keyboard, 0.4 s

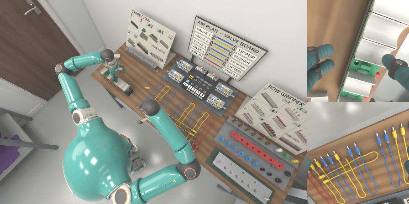R -42 817 201, 0 100 0, -51 0 86, 126, tips 0 -75 146, 12 74 147, -12 74 147. L -306 931 569, 0 100 0, -40 0 -92, 65, tips 0 42 146, 12 -41 146, -12 -41 146. Base. Camera 1905, -5 93 36, 100 6 0

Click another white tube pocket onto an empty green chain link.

L> a23 f4 w84 q34 x1
